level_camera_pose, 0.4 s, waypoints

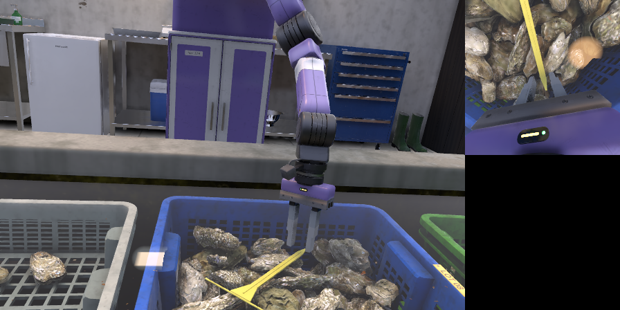R 194 429 697, -1 99 -17, -82 9 56, 34. Camera 949, 3 32 95, 100 -9 0
R548607424499599483418509556034

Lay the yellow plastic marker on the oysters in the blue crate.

R548588425498599483417508556041
